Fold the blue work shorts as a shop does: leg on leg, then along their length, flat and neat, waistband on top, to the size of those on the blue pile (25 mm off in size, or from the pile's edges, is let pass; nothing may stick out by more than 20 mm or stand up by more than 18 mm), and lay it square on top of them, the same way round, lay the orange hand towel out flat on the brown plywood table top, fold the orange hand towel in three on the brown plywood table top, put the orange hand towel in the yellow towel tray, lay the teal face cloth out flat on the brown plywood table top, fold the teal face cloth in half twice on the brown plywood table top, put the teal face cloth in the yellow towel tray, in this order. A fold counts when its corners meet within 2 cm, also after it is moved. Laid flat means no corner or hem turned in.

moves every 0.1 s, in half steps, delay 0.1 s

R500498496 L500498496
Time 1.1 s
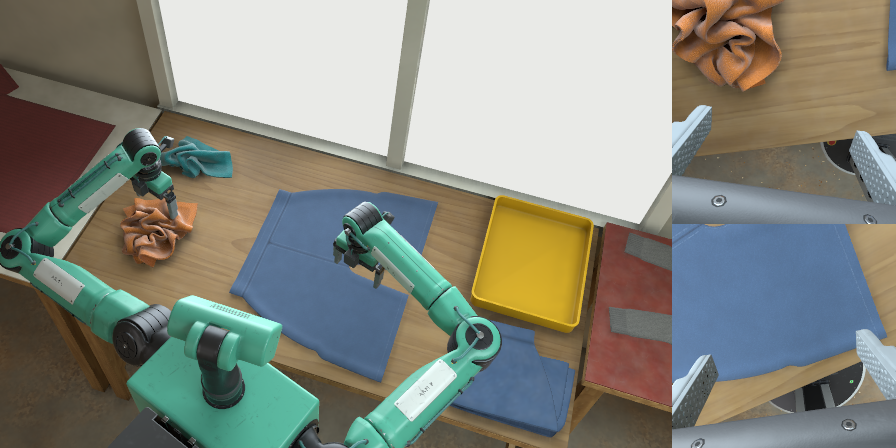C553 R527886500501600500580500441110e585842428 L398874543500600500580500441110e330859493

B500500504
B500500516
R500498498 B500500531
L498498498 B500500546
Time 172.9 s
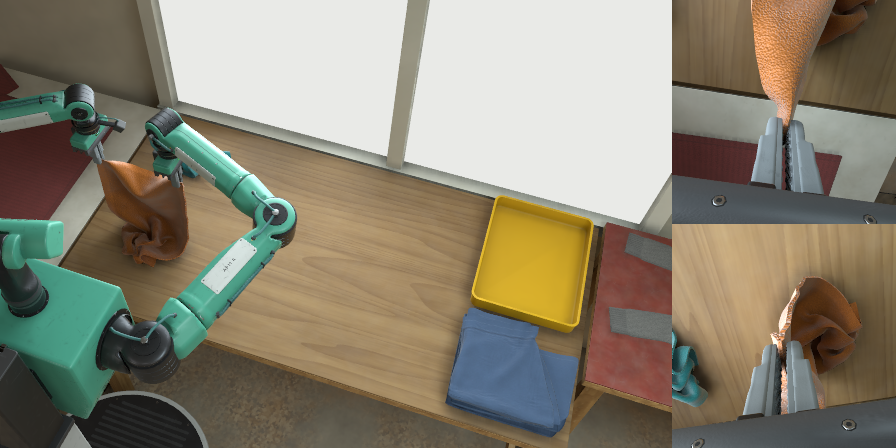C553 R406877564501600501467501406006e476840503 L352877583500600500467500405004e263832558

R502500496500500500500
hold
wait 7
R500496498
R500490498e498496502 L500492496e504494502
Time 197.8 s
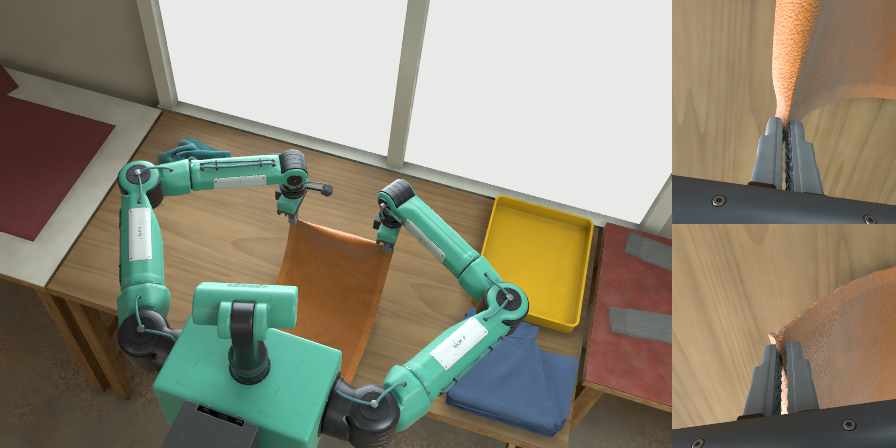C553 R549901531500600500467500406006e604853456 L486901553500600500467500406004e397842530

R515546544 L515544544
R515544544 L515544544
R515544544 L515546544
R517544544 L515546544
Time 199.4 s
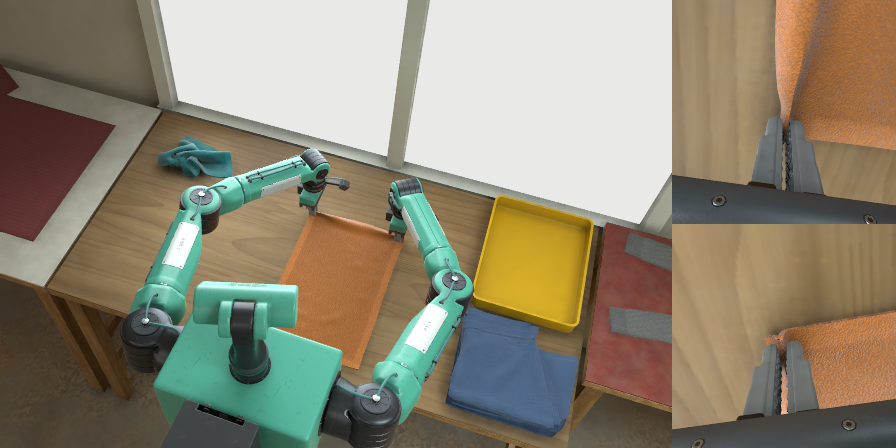C553 R561939566500600500467500406006e579869474 L498938588500600500467500406004e428863529

hold
hold
R500496498 L498502496
R500492498 L498498496
R500486498 L498492496
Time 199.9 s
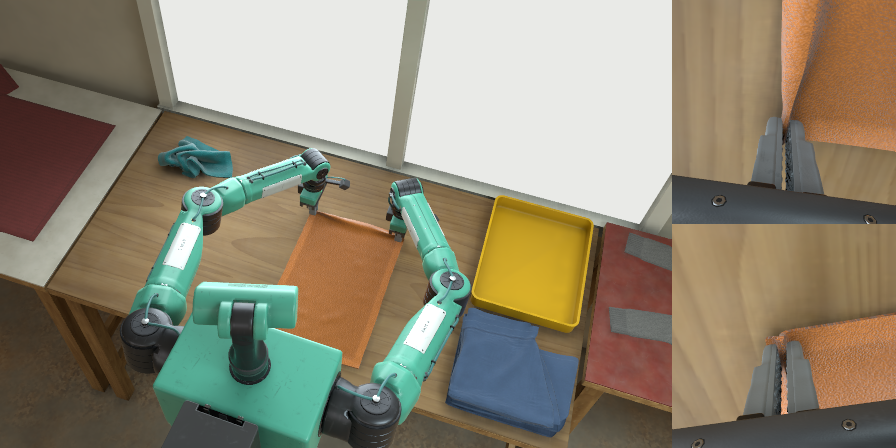C553 R561939566500600500467500406006e579869474 L498938588500600500467500406004e428863529

R498482498 L498488496
R498480498 L498484496
R498482496 L498484496498500500500
L498490494
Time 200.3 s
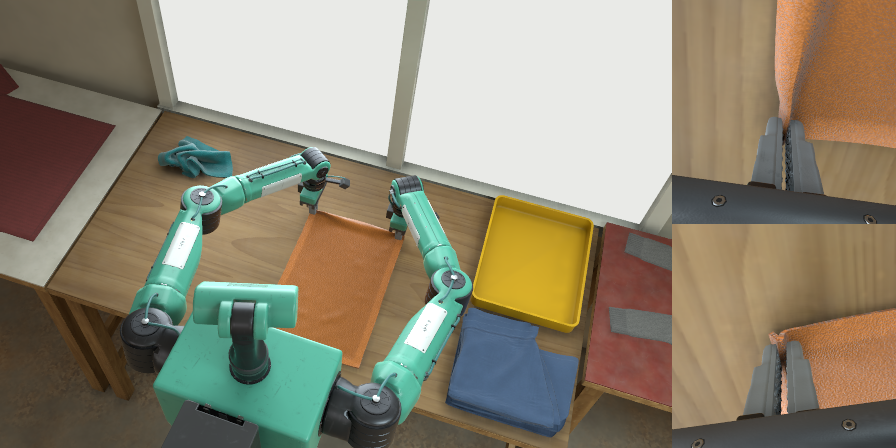C553 R561935566500600500467500406006e580867474 L498936588500600500467500406004e427862529

R498498494 L498498492
R498504492 L498504492
R498506490 L496508492
R496506492 L496506492
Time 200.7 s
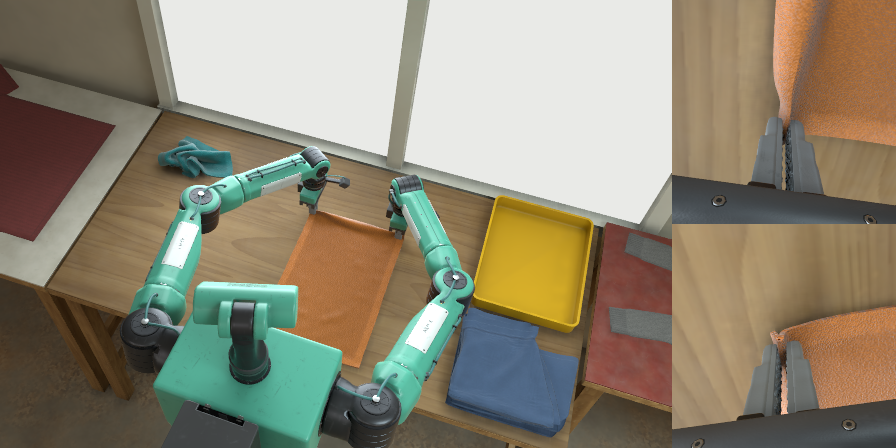C553 R561936565500600500467500406006e581868474 L498936587500600499467499406004e427863530

R496504494 L498502494
R498500496500502500500 L498500496
R500498496
hold
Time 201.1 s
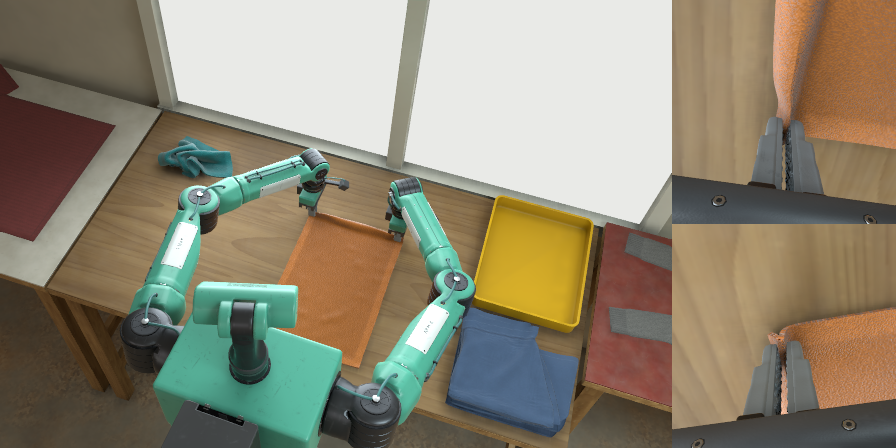C553 R561937565500600500466500406006e581868473 L498937587500600499467499406004e426863530

hold
R500498500500500500497 L500498498
R502498502500500500509 L502498502500500500511
R502498506 L504496506
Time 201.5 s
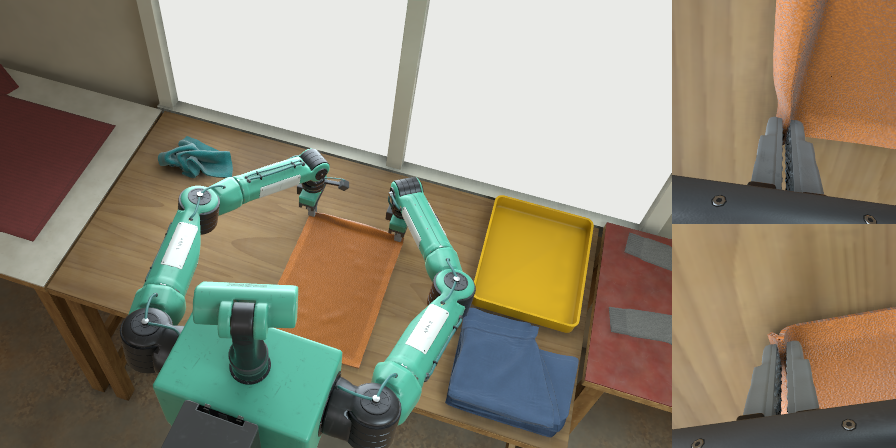C553 R561937565500600500466500406015e581868474 L498937587500600499467499406010e427863529

R504498510500498500518 L504496510502502500523
R504496512 L504494514
R504496512500500500505 L504492514502500500505
R502494506 L502490508
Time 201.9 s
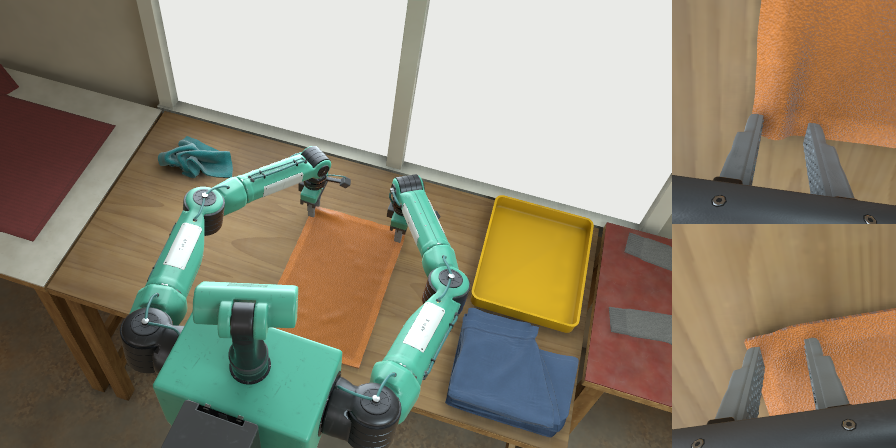C553 R562936568500600500467500406038e577868476 L499937590500600500466500406038e430863529

R500494502 L500488504
R502488498 L500484500
R500482498 L500482498e514490500
R500476498 L500478496
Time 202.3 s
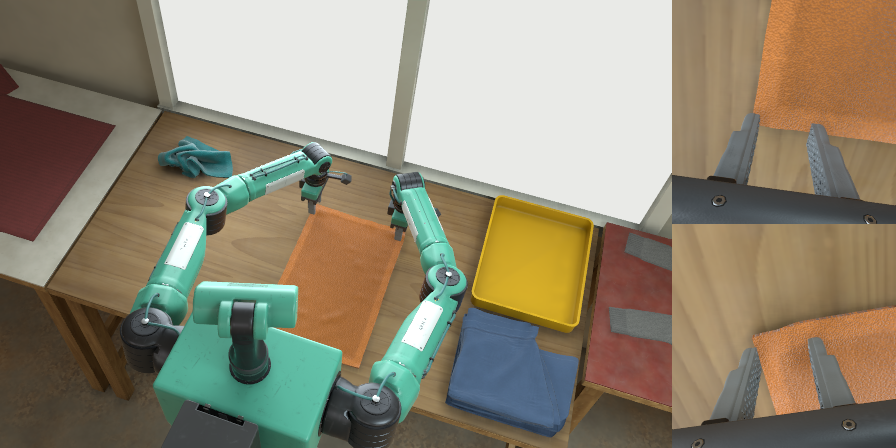C553 R562935568500600500467500406038e577867476 L499934591500600500467500406038e431862529

R498474498 L498476498
R500476498 L498478498
R500480498 L498480498
R500484496 L498484496
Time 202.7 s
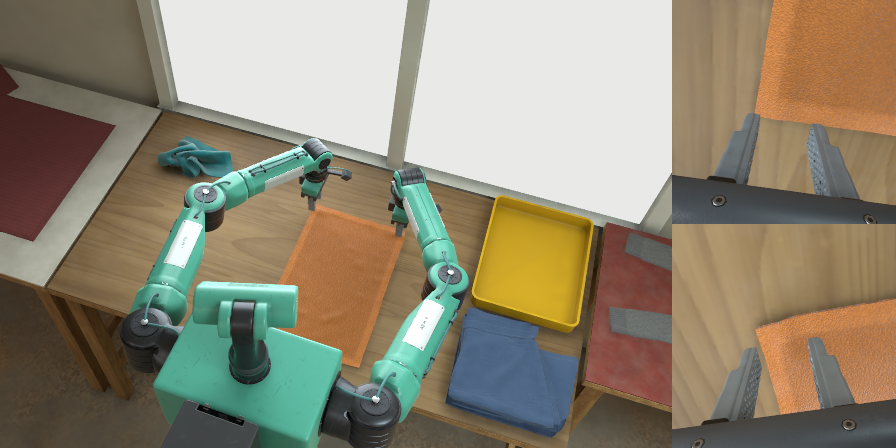C553 R562930569500600500467500406038e578865476 L499930591500600500467500406038e430859529

R498490496 L498490496
R498494496
L500498498
hold
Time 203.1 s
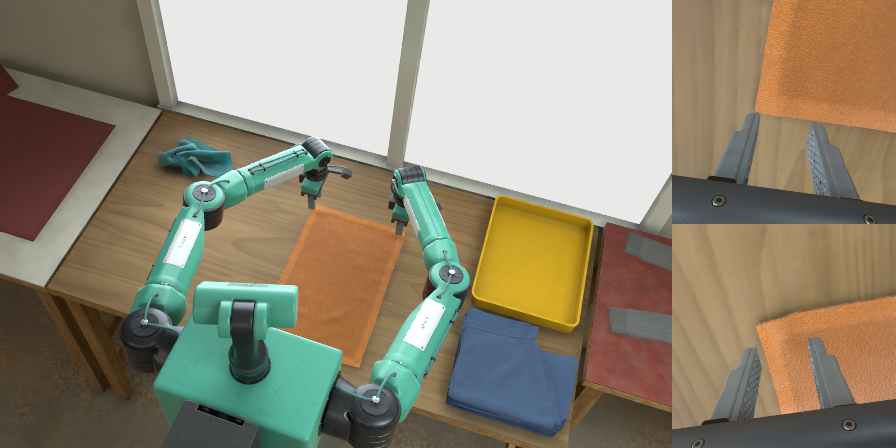C553 R562929568500600500467500406038e578864476 L499929591500600500467500406038e430859529

R500498498
hold
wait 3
R498496496 L496498498
hold
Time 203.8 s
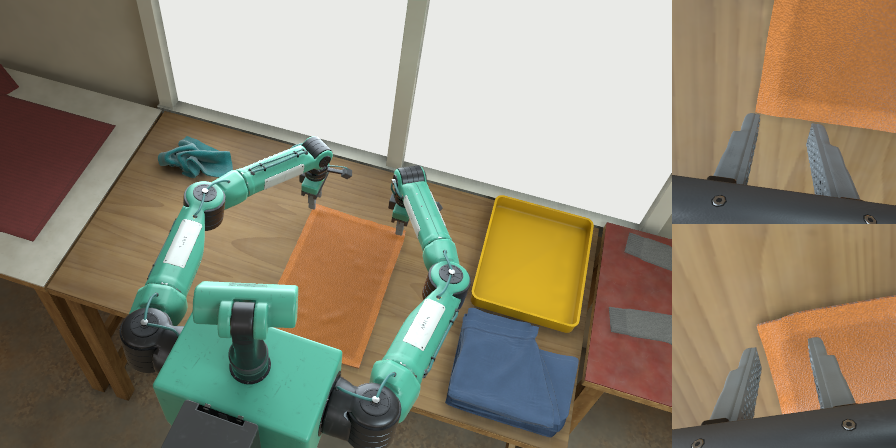C553 R562929569500600500467500406038e578864476 L499929591500600500467500406038e430859529

hold
hold
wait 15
R500500498 L500500498
R500504498500498500497 L500502498500500500497
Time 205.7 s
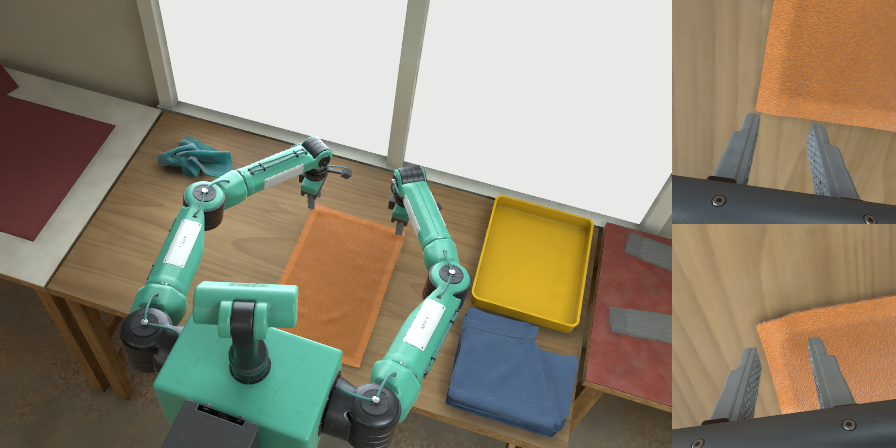C553 R562929569500600500467500406038e578864476 L499929591500600500467500406038e430859529

R498508498 L502506496
R500512498 L502512496
R500518498 L504518496
R500524498 L504522498500500500497
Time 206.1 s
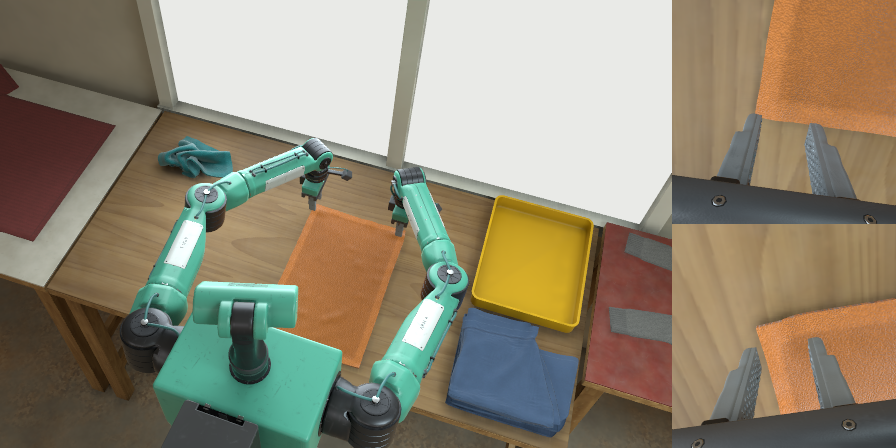C553 R562932569500600500467500405035e577866477 L500932591500600500467500406035e431861529

R500524498502500500497 L504524498
R500522498 L500524498
R500518498 L498520496
R498514498 L498514498
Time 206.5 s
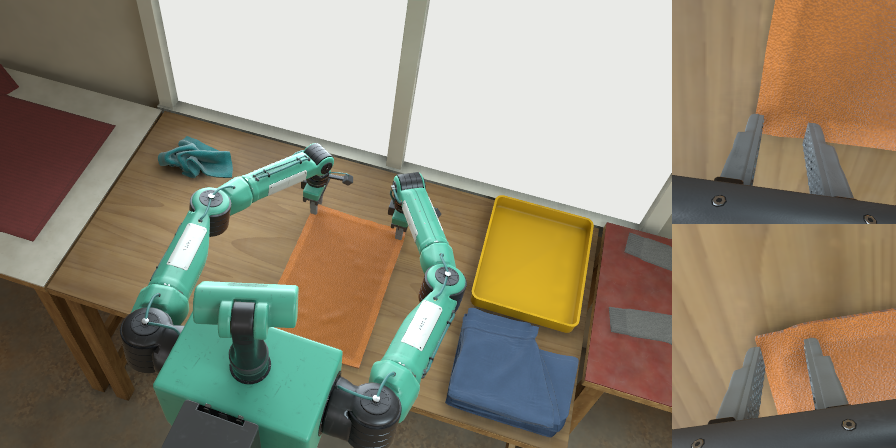C553 R563937569500600500467500405032e576868477 L500937591500600500467500406032e433864528

R498508496 L498508498
R500504496 L500504496
L500502496
hold
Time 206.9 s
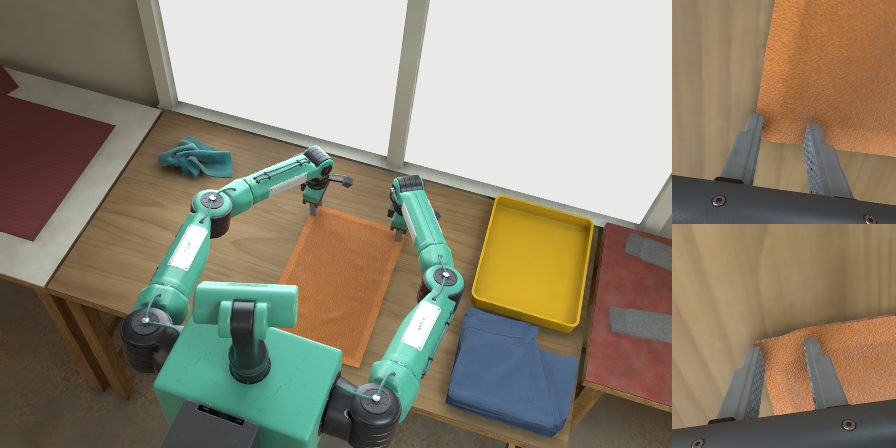C553 R563939569500600500467500405032e575869477 L500939591500600500467500406032e434865528

R498498498
hold
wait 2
R498500496 L498500496
R498502496 L498502496
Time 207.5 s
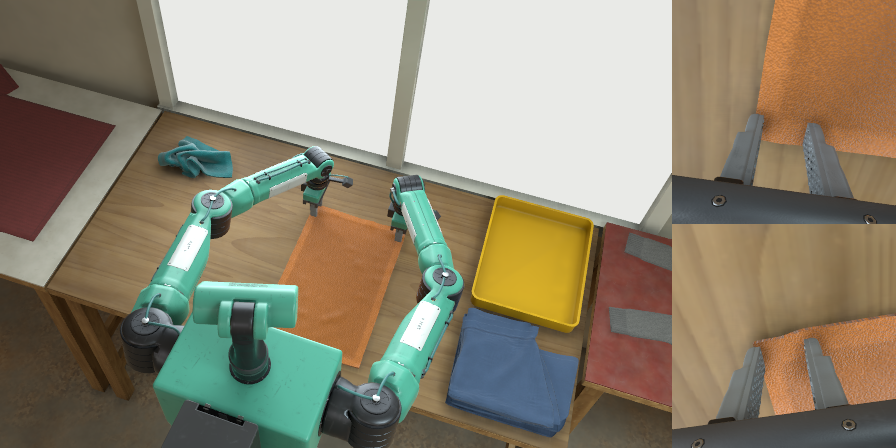C553 R563939569500600500467500405032e575869477 L500939591500600500467500406032e434865528

R500504496 L498504496
R500504496 L498504498
L498506498
R500504496
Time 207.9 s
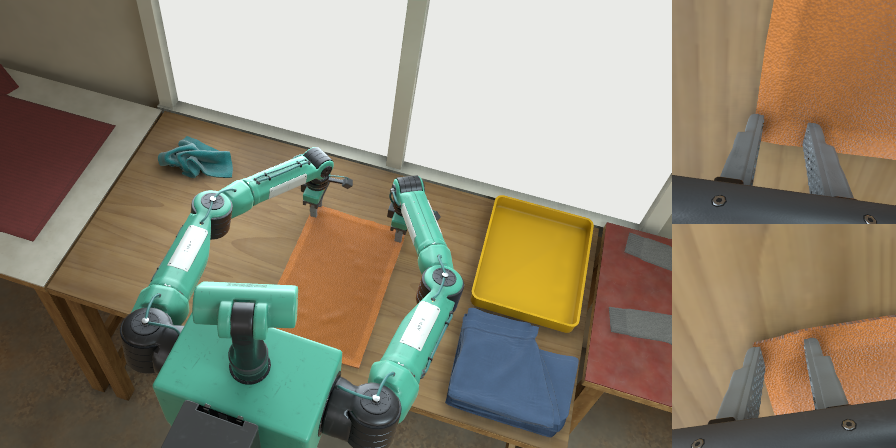C553 R562940569500600501467500405032e575869477 L500940591500600500467500406032e434865528

hold
R500506496500500500495 L498504496500500500495
R498506494
R498504492500500500490 L498504494500500500490
